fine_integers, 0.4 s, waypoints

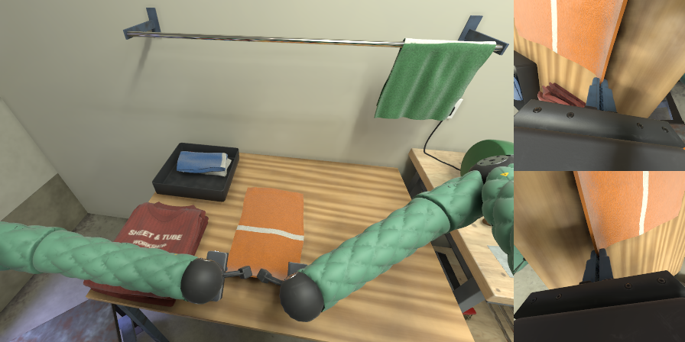R 437 -104 853, 50 -7 -86, 85 -12 50, 3. L 467 101 853, 50 -8 -86, -86 12 -50, 3. Base. Head 0 41. Camera 146 1 1532, 75 0 -66, 0 -100 0
43676,-10359,85257,20398,17698,4774,297,46720,10058,85307,-18018,20716,-5708,265,0,0,0,21,7160

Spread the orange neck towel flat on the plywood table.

40372,-9863,81926,19537,16931,5791,6,43344,10548,81982,-17305,19898,-6844,0,8,18,2,49,7174
